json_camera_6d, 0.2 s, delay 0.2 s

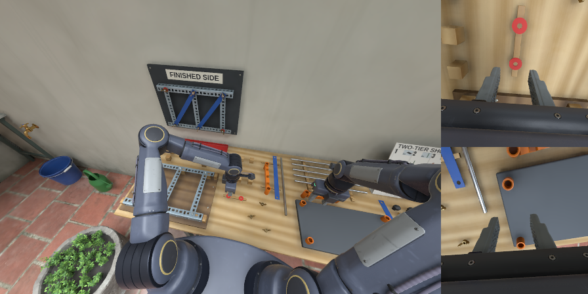R 427 235 646, 0 68 73, 96 22 -20, 44. L 54 222 765, 0 68 73, -19 72 -67, 41. Base. Camera 1593, 0 -68 -73
{"right": {"position": [0.427, 0.235, 0.646], "rotation": [0.296, -0.698, 0.652, 0.955, 0.216, -0.202], "gripper": 0.044}, "left": {"position": [0.054, 0.222, 0.765], "rotation": [0.982, 0.139, -0.131, -0.191, 0.719, -0.669], "gripper": 0.041}, "base": [0.000, 0.000, 0.000]}

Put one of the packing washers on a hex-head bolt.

{"right": {"position": [0.426, 0.235, 0.646], "rotation": [0.296, -0.698, 0.652, 0.955, 0.216, -0.203], "gripper": 0.044}, "left": {"position": [0.054, 0.224, 0.767], "rotation": [0.980, 0.145, -0.136, -0.199, 0.717, -0.668], "gripper": 0.041}, "base": [0.000, 0.000, 0.000]}
